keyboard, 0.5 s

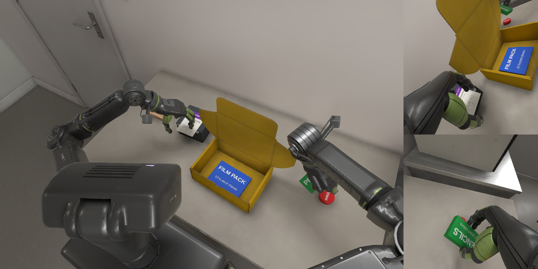R 293 744 368, 5 94 34, 64 23 -74, 47, tips 15 14 124, 23 77 126, 6 76 125, -10 43 56, -22 42 51. L -145 735 584, 4 100 -4, -96 3 -27, 62, tips 15 -9 125, 23 -85 125, 7 -86 125, -10 -40 66, -21 -39 60. Base. Camera 874, -7 80 60, 100 9 0

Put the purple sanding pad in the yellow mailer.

R> a37 r4 s37 k4 q19 l2 x15 L> d55 f8 w89 i3 e15 j2
